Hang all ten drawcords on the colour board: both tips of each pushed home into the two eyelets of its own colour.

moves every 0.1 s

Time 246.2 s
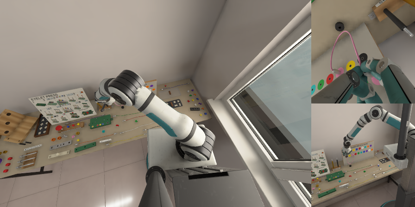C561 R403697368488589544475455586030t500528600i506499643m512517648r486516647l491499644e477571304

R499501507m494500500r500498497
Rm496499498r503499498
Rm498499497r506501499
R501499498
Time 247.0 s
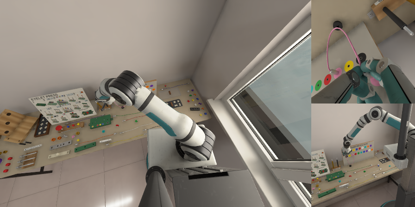C561 R402697369488589543475455586030t500528600i506499643m511517646r487516645l491499644e476572305

hold
hold
hold
R499498501501499501500
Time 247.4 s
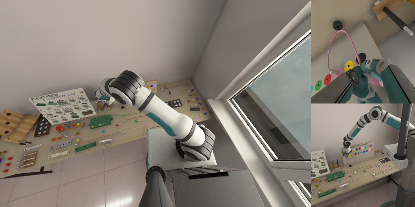C561 R402697369487589544475455586030t500528600i506499643m511517646r487516645l491499644e476572305

R497499503502499501500
R498499504502500501500
R499499503
R500499503
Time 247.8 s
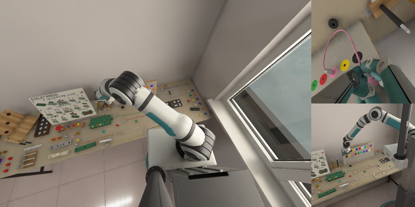C561 R401697371486588545475453585030t500528600i506499643m511517646r487516645l491499644e476573305

R501499502
R500498502
R500498503
R501497504501500500500
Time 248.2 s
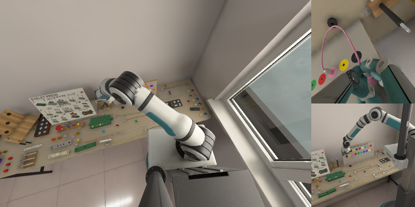C561 R400697372486588545475453585029t500528600i506499643m511516646r487515645l491499644e476574306

R502496505502500501500m501500501r502502503
R502497505503500501500m502500502r504502503l513503493
R501498504504500501500m502501502r506503502l517504489
R500499504505500502500r507503501
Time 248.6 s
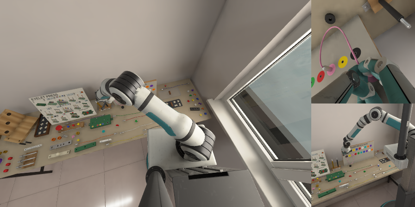C561 R401697373485586550476448582031t500528600i503497642m513517648r488517648l492497644e476574306

R499498504505500502500m499500499r507502499l516505489
Rr507502497l515505490
hold
hold
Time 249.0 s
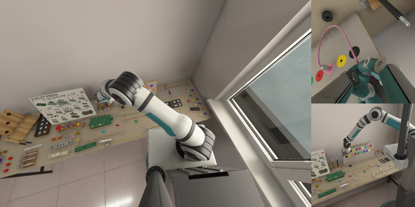C561 R401697374485584552477446581031t500528600i503496642m513516647r489519647l492496645e476574306

hold
hold
hold
hold
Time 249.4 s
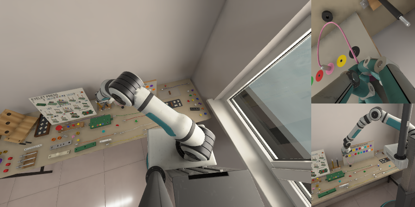C561 R401697374485584552477446581031t500528600i503496642m513516647r489519647l492496645e476574306

hold
Rm503505500r498503500
Rr497504500
Rr496505500
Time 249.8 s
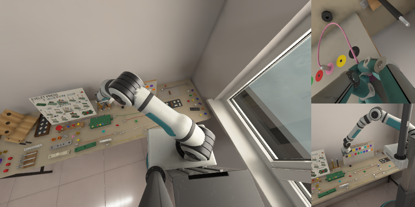C561 R401697374485584552476446580036t500528600i503496642m515520647r487522647l492496645e476574306

Rr498503500
Rr500501501
Rr502500502
hold
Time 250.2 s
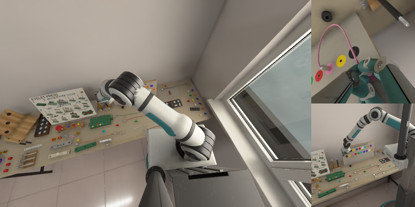C561 R401697374484584552476445580037t500528600i503496642m516521647r487522648l492496645e476574306

hold
Rr501498498
Rr501497497
Rr501496496
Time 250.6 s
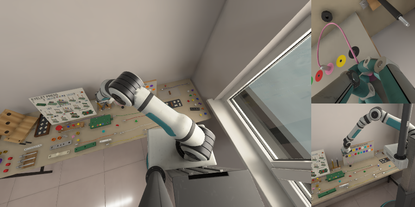C561 R401697374484584552476446580036t500528600i503496642m516521647r488520647l492496645e476574306

hold
Rr501499499
Rr500501501
R500499504
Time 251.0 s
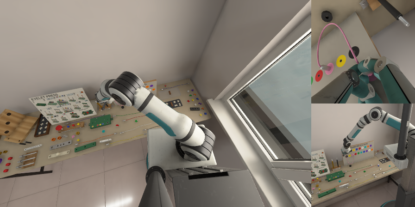C561 R401697374484584552476446580035t500528600i503496642m516521647r488519646l492496645e476574306

R500498506
R499498508
R499497509r500501501
R498498510m499503500r500503502
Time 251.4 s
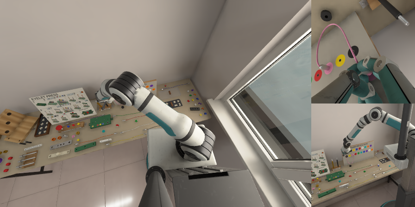C561 R400696375484584552476446580033t500528600i503494642m516518646r487518646l492494645e475574307

R498499511m499506501r500505503
R498500511m500510502r501509504
R499501511m501515503r502512504
R499501511m502519504r504516503
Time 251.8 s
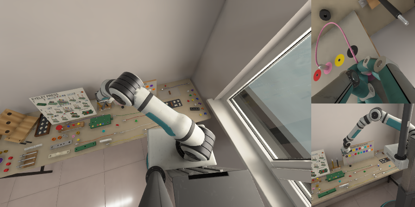C561 R400697376484583553476445580033t500528600i503495642m515518645r487518648l492495645e475575308

R498500512
R498498512
Rm500504502r501503498
Rm500506503r501504498
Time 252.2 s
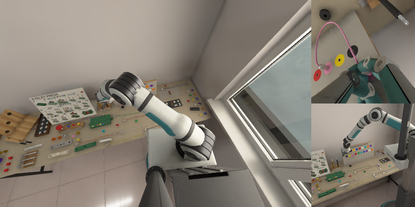C561 R400696376484583553476444580032t500528600i503495642m515517645r487517647l492495645e475575308

Rm500509504r501508498
R499499511499500500500m502515505r502513500
Rm502520504r503518502
Rm501521503r503523505
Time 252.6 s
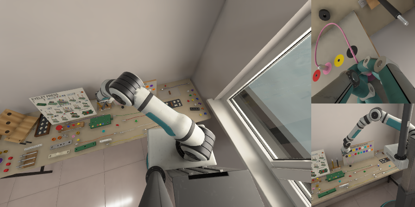C561 R400697376484583553476445580032t500528600i503495642m515518647r487517644l492496645e475575308

hold
R500498508502501501500
R501498503504500502500m501503500r500503503
R500497505503500501500m500503500r500503503
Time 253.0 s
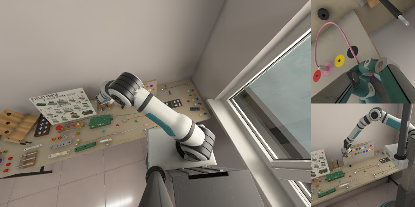C561 R400697374483581556477441577036t500528600i503497642m515521647r488521647l492498644e475574306

R499496509m501502499r500501503
R499496511
R499497512m501507502r500505502
R498498512m502511504r500507500
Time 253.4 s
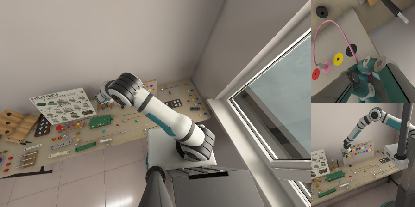C561 R400697376483581557477441577032t500528600i503495642m515517645r487518649l492495645e475575306

R498499512
R498500512
R498501512m502507503r501507500
R499500512m503511504r502510500
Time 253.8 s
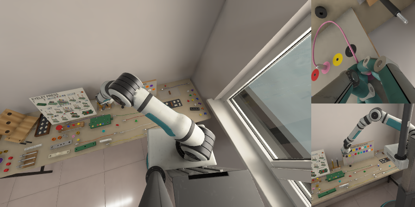C561 R399697376483580557477440577032t500528600i503495642m514517645r487517646l492495645e474575307

R499499512m504514505r503514500
Rm505518505r503518502
R499498512m505521505r503521503
Rm505522504r504523504
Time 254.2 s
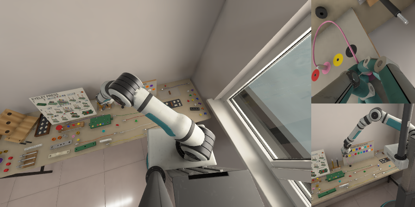C561 R400697376482580557477440577034t500528600i503496642m515520647r488519645l492496645e474575307

hold
hold
R500496505497500499500
R502495498495500499500
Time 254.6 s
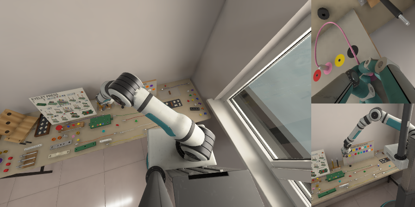C561 R400697375483581556477442578040t500528600i503498642m517524648r489524647l492499644e475574306

R502495498m499498498r498498500
R501495501m497493497r496491500
Rm496488494r493485499
Rm497491496r496492499
